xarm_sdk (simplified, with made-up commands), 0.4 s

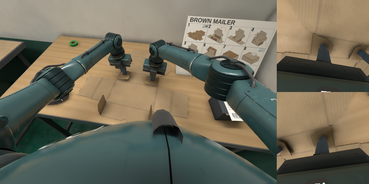R 587 10 21, 9 4 -100, -9 -100 -4, 0. L 602 174 27, 6 -14 -99, -8 -99 13, 0. Base. Head 9 54. Camera 100 11 553, 58 10 -81, 16 -99 0
right.set_servo_cartesian([587.0, 10.5, 20.5, -177.5, -4.8, -5.1])
right.set_gripper_position(0)
left.set_servo_cartesian([601.5, 174.1, 26.8, 172.5, -4.2, -4.2])
left.set_gripper_position(0)
base.move(0.0, 0.0, 0.0)
head.move(9.3, 54.1)

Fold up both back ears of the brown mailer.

right.set_servo_cartesian([586.3, 12.9, 14.7, -177.0, -4.8, -5.1])
left.set_servo_cartesian([602.1, 172.9, 15.3, 176.5, -4.0, -4.6])
